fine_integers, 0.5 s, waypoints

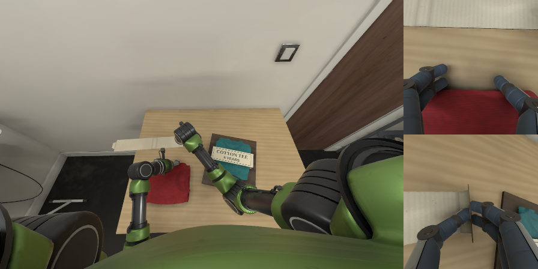R 520 -23 50, 41 -45 -79, -6 -88 47, 0, tips 0 -7 145, 12 6 146, -12 5 146. L 401 137 20, 50 0 -87, -11 -99 -7, 70, tips 0 44 146, 12 -43 147, -12 -43 147. Base. Camera 100 -9 767, 52 -8 -85, -15 -99 0
52001,-2336,4957,25898,547,5798,0,0,-733,14465,1152,586,14629,-1152,511,14603,40120,13695,2025,-29943,1952,-7998,7012,0,4426,14575,1152,-4291,14659,-1151,-4299,14660,0,0,0

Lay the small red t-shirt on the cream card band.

45064,-1849,4948,25930,950,5885,0,0,877,13658,1152,-880,13951,-1152,-853,13958,33192,15923,2021,-29697,110,-7850,7071,0,4468,14572,1151,-4345,14659,-1151,-4346,14659,1,1,0
